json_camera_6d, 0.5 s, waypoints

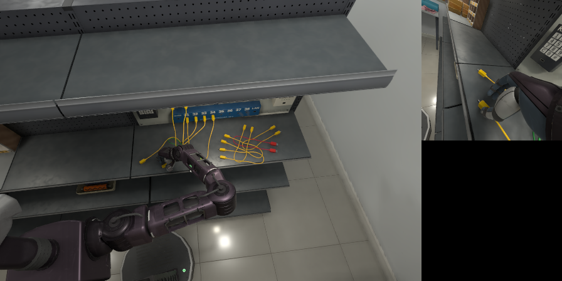R -222 107 989, -21 62 75, -77 -58 26, 25, tips 13 20 104, 18 58 105, 3 58 105, -10 58 102, -23 60 92. Base. Camera 2001, -1 -50 -87
{"arm": {"position": [-0.222, 0.107, 0.989], "rotation": [-0.600, 0.527, -0.602, -0.772, -0.579, 0.263], "gripper": 0.025, "thumb": [0.013, 0.020, 0.104], "index": [0.018, 0.058, 0.105], "middle": [0.003, 0.058, 0.105], "ring": [-0.010, 0.058, 0.102], "little": [-0.023, 0.060, 0.092]}, "base": [0.000, 0.000, 0.000]}

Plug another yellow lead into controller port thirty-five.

{"arm": {"position": [-0.075, 0.074, 0.967], "rotation": [-0.917, 0.145, -0.371, -0.302, -0.861, 0.410], "gripper": 0.025, "thumb": [0.013, 0.021, 0.104], "index": [0.018, 0.058, 0.105], "middle": [0.003, 0.059, 0.105], "ring": [-0.010, 0.058, 0.102], "little": [-0.023, 0.060, 0.092]}, "base": [0.000, 0.000, 0.000]}
